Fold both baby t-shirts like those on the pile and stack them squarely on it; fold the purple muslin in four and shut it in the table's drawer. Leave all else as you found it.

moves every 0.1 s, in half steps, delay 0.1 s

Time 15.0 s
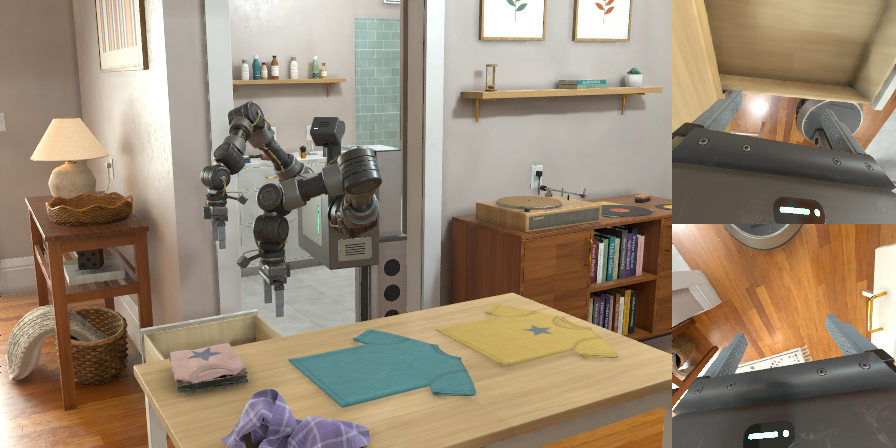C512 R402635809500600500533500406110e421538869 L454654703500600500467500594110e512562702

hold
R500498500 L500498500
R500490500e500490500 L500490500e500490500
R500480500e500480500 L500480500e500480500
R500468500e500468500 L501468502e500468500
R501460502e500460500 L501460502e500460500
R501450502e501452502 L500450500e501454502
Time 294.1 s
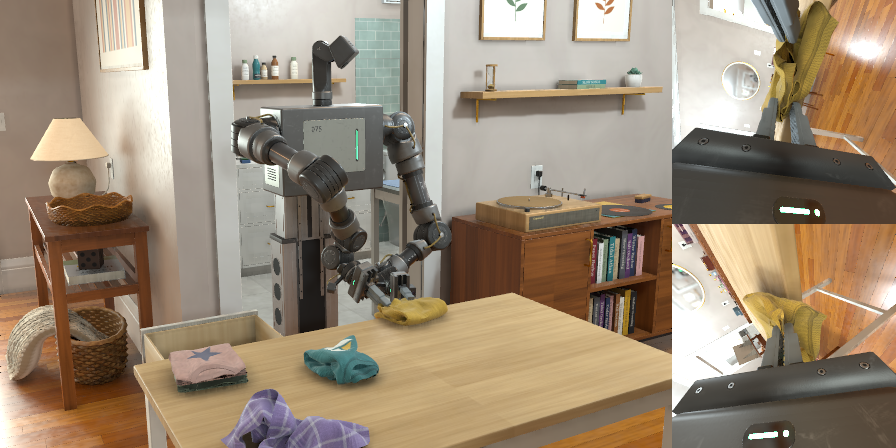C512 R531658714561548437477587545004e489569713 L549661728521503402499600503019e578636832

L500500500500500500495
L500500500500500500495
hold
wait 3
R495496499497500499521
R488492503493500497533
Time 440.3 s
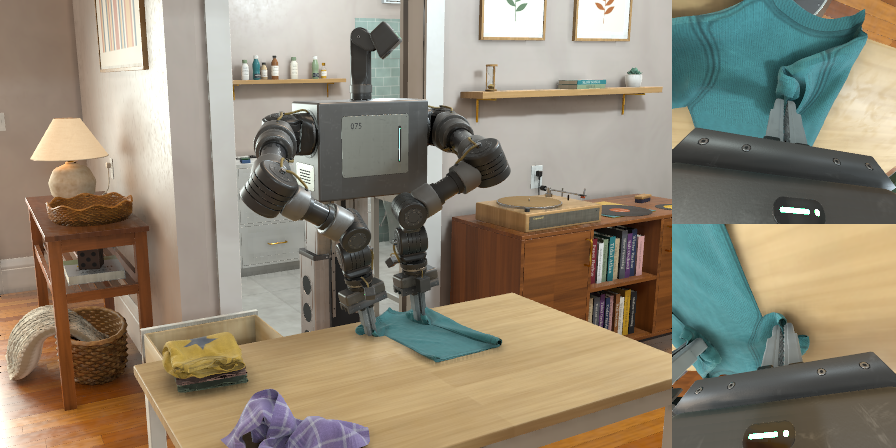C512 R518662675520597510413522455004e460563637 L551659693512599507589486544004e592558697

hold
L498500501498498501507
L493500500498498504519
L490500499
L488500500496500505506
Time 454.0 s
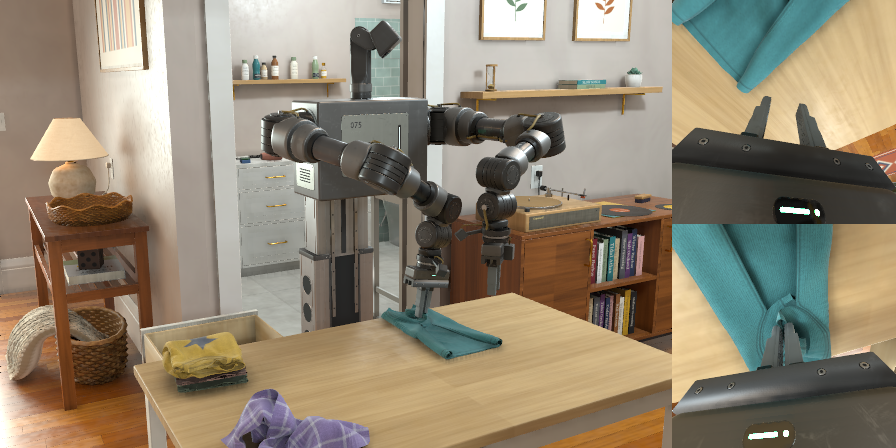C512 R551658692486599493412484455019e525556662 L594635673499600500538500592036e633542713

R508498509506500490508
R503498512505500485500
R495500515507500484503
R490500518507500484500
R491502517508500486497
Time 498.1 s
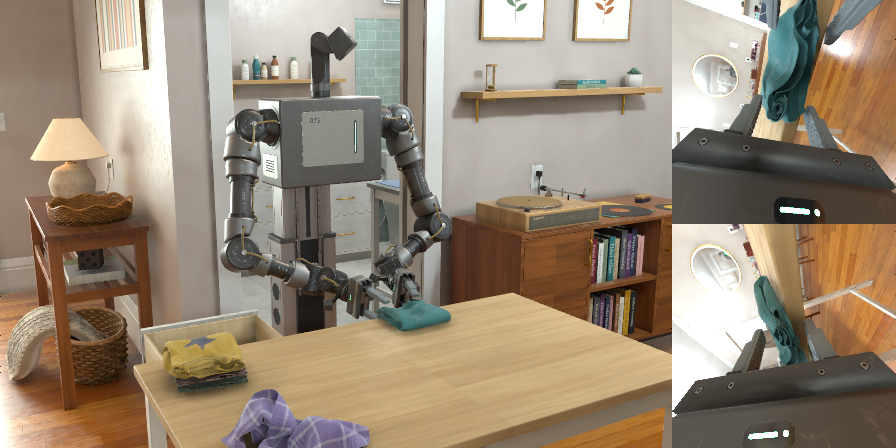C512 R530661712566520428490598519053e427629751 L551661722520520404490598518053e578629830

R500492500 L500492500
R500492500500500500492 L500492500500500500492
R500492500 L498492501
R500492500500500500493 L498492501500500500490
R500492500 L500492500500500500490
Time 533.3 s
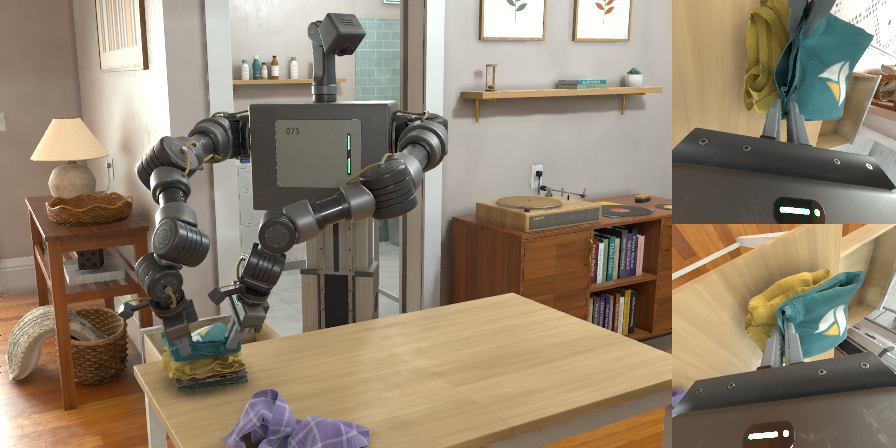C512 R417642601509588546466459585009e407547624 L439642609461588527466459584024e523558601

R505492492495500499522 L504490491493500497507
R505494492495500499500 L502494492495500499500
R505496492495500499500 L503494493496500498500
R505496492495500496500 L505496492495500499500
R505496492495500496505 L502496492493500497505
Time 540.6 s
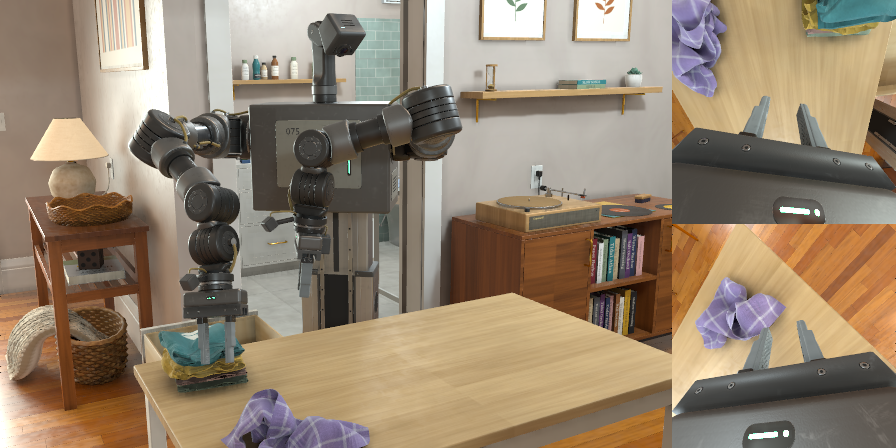C512 R441632556504592461401510512036e405534624 L480612601489599498490500599039e543521597

R522548471484472512500e514560496 L542506500501508497500e523500500
R521546473486474511500e513558499 L539504500501506497500
R519542477488478507500 L534506498499506498500
R514532485491484505500 L527504498
R508518490493490504500e505522501 L516502500500504500500
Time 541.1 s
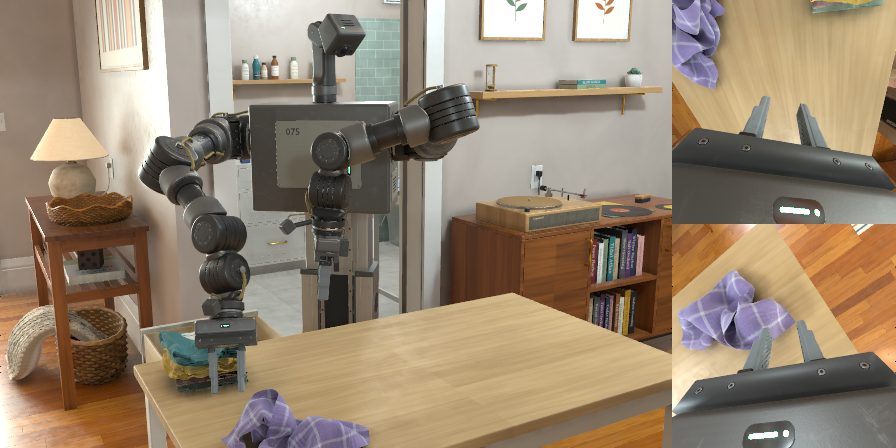C512 R447643550506588452401501490036e409547623 L490613600491600499496501600039e551521597

R504508495e501514502 L507500500
Re498508501
hold
hold
hold
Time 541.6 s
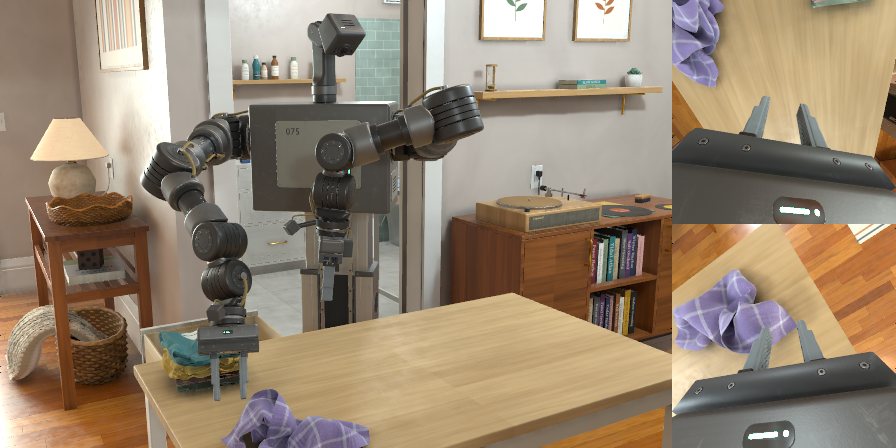C512 R447645549506587450401500487036e410551624 L491613600491600499497501600039e554521596

R502504499
R502510496500500500497
R505518492
R506526490
R507534489500502500497
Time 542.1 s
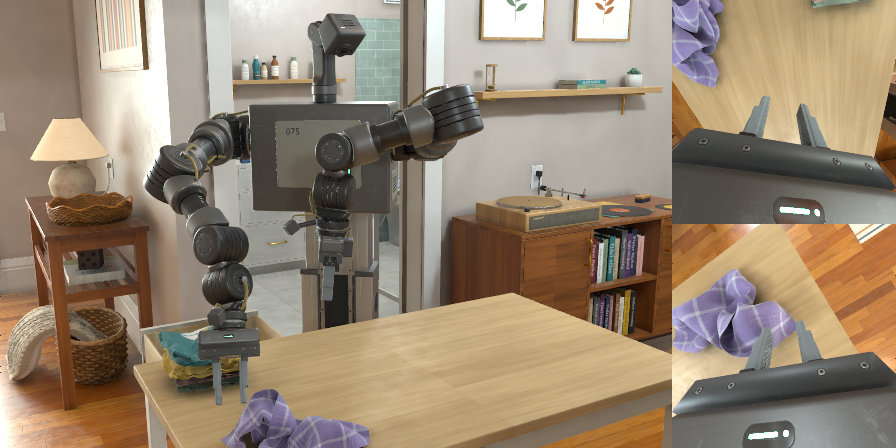C512 R448648547506587450401500487033e412554623 L491613600491600499497501600039e553521596

R508538490
R508538490
R505540492e520546509
R504538495
R502534496
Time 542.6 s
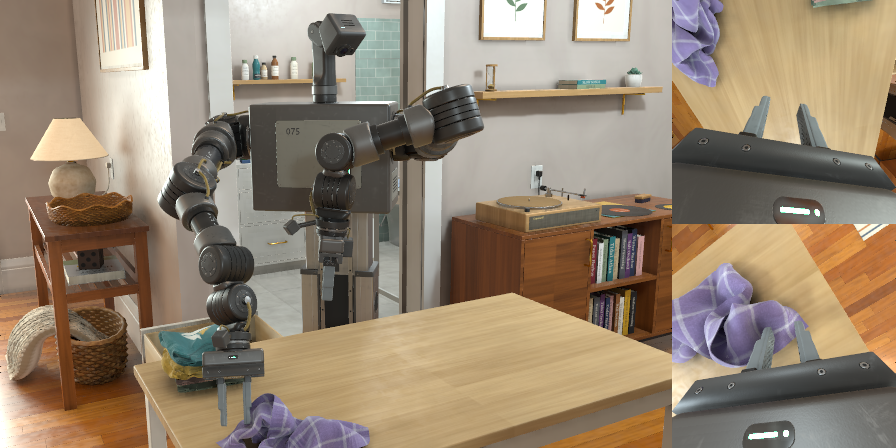C512 R450656545506587451401500488030e418562624 L491613600491600499497501600039e553521596

R503524498
R504518500
R502508499
hold
hold
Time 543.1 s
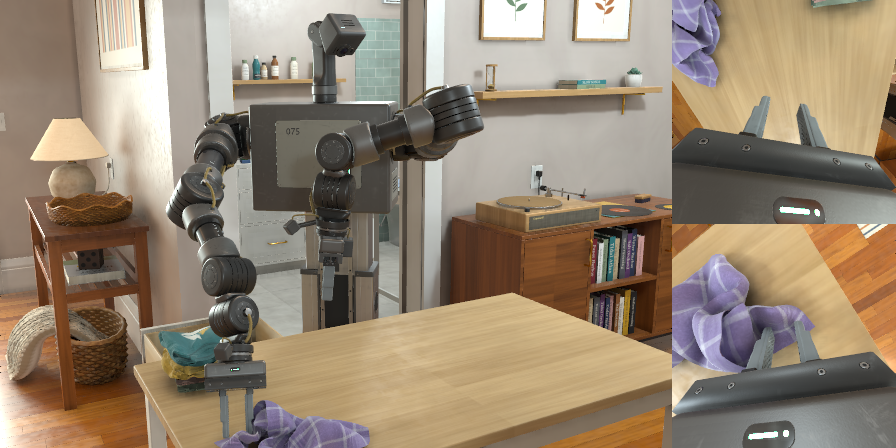C512 R450661545506587450401500488030e421567626 L491613600491600499497501600039e553521596

hold
hold
hold
R500502500
R500504500
hold
R498504501
hold
R498506501
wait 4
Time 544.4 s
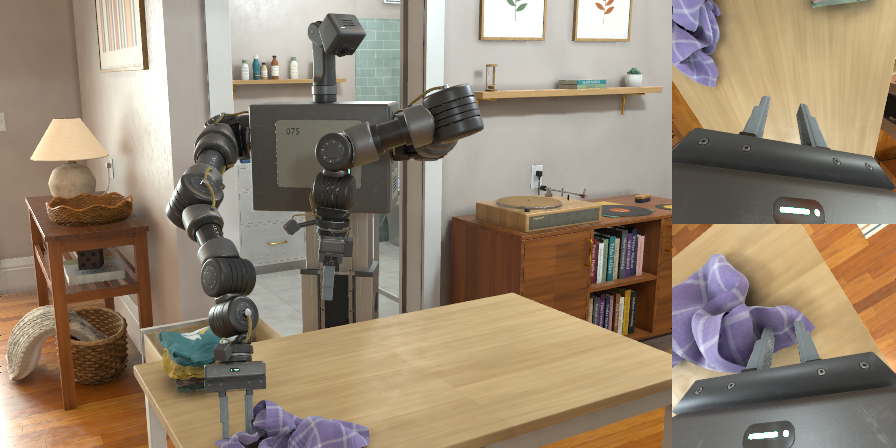C512 R450661545506586450401500488030e421568626 L491613601491600499497501600039e553521596

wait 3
R498506501501500502496
hold
R497506499
hold
R496506500500500500495
hold
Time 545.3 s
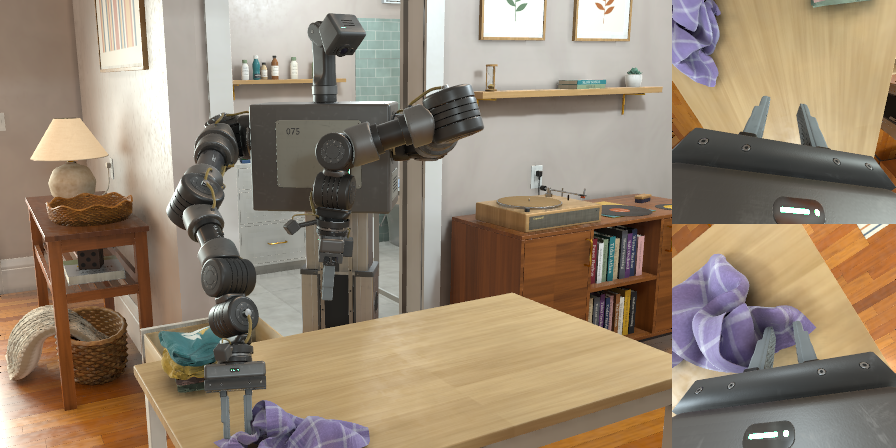C512 R450661545506586450401500488026e421568626 L491613601491600499497501600039e553521596

R496506500501500502495
R496506500501500502500
hold
hold
R496506500501500502496
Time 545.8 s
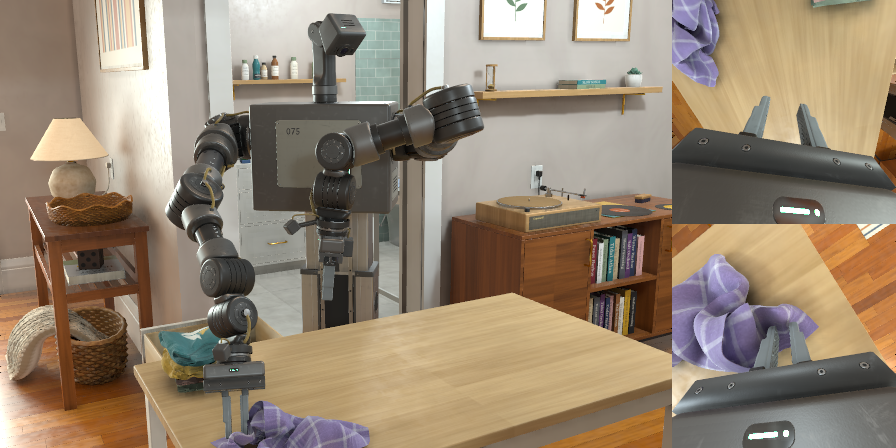C512 R450661545506586450401500488017e421568626 L491613601491600499497501600039e553521596

hold
hold
hold
R496504500500500500496
hold
R496506500
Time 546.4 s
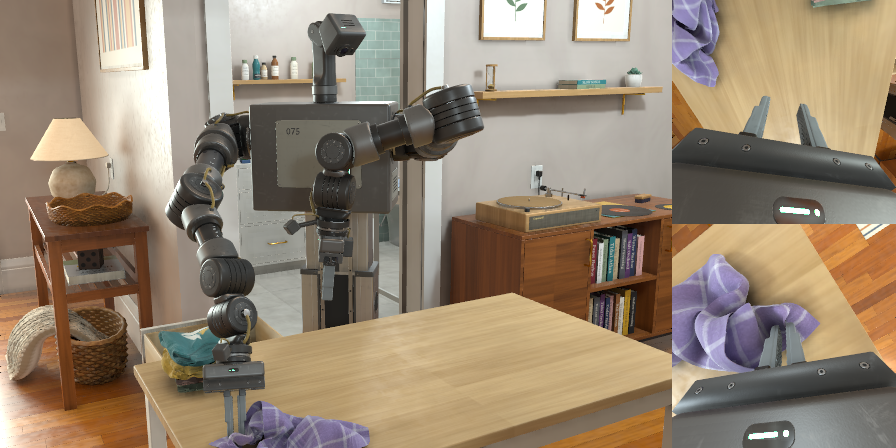C512 R450661545506586450401500488008e420568626 L491613601491600499497501600039e553521596

hold
R498506501501500502497
hold
R497506499501500502505
hold
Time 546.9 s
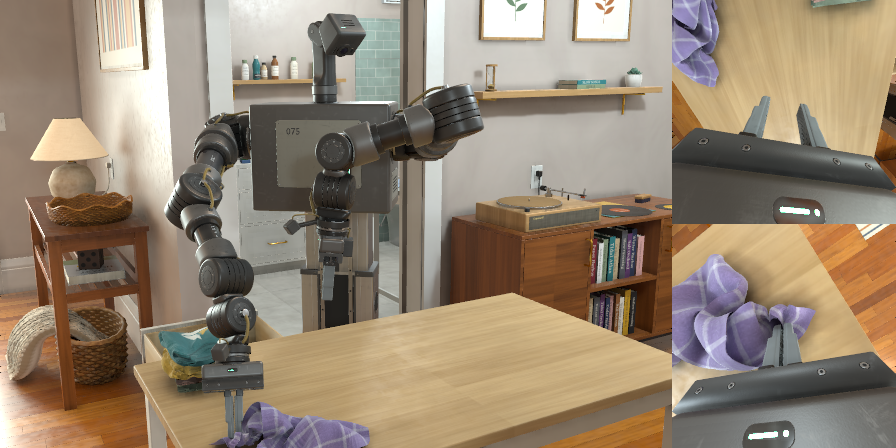C512 R449661545506586450401500488002e420568626 L491613601491600499497501600039e553521596

R498506501502500499495
R498506501
hold
R498506501501500502500
hold
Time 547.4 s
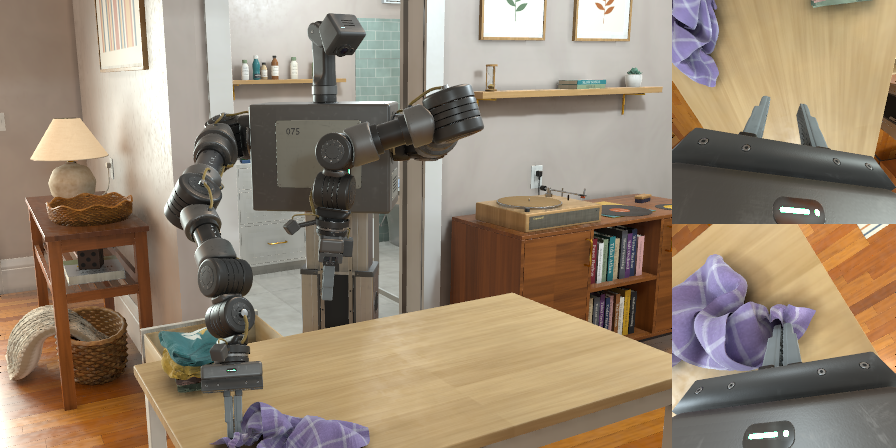C512 R449661544507586450401501488002e420568626 L491613601491600499497501600039e553521596

hold
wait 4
R498498501
R499488503
R501470502
R507452503
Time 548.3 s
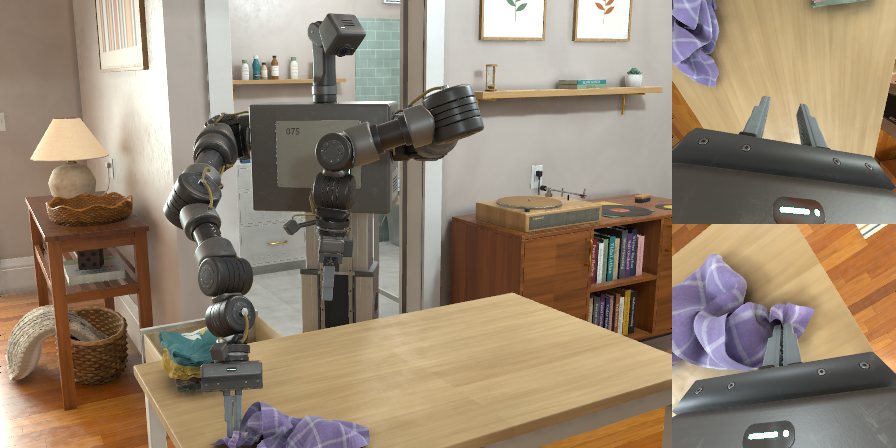C512 R449661545506587450401500488002e419567625 L491613600491600499497501600039e553521596

R509436504
R513430506
R516426504
R519426505
R522428506
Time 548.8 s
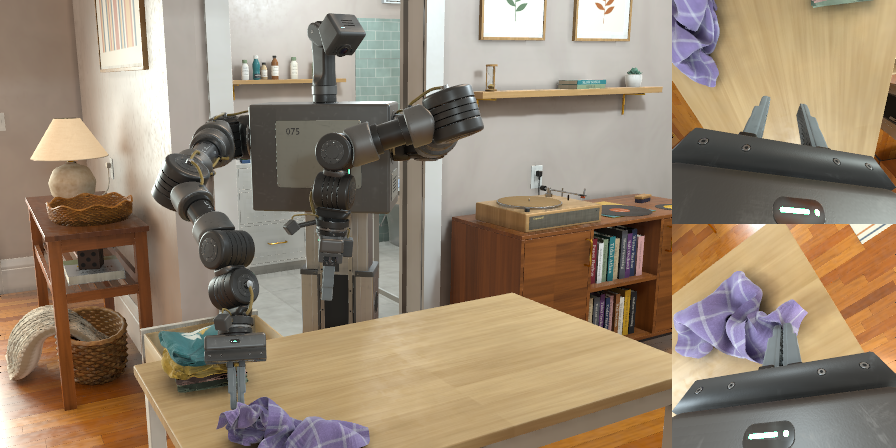C512 R451646546506587450401500488002e414555623 L491613600491600499497501600039e553521596

R526430508
R527436507
R526446505
R519462505
R514474503
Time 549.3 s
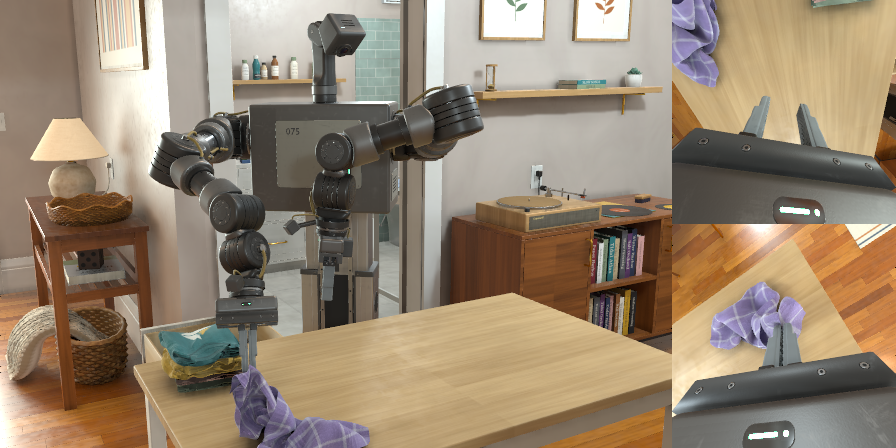C512 R457630547506587450401500488002e414544622 L491613600491600499497501600039e553521596

hold
hold
hold
R500500500
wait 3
R503492501 L506500499
R505480501497498499500 L512500497
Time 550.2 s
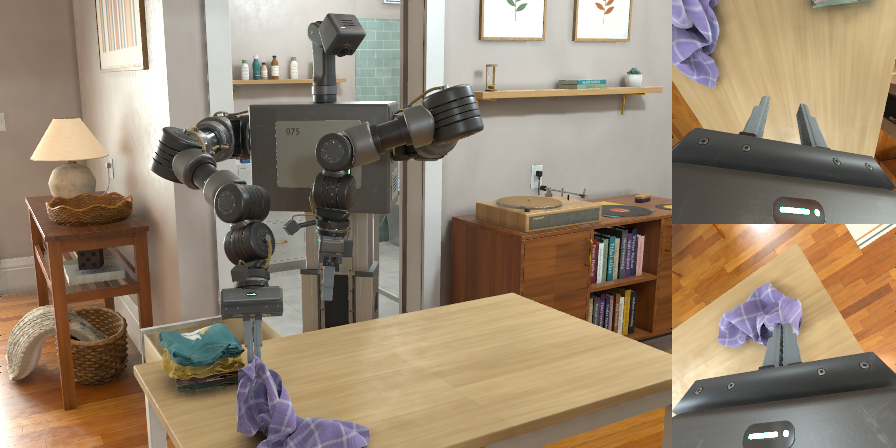C512 R459627548506587451401500488002e415542622 L491613600491600499497501600039e553521596

R510462501495498499500 L524500493498498501500
R512446504493500497500 L534500491497496502500
R516430504491500496500e488454503 L544500488495496503500
R521420504490498494500e485444506 L549500485495496503500
R521416504490498494500e486444508 L551500484494496501500
